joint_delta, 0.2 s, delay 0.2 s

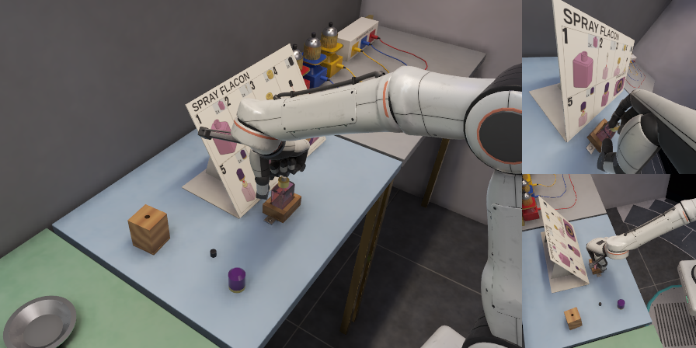R joints -7 12 108 -62 63 76, 626 -51 107, 0 -2 -100, 48 -88 2, 12, tips 23 42 155, 25 91 156, 9 61 102, -14 58 87, -31 57 78. Torso joints 461. Camera 48 522 800, 56 -53 -63, -67 -74 2

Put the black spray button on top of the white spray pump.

R418492565484382533501t501500500i500500500m500501503r500500505l501498506
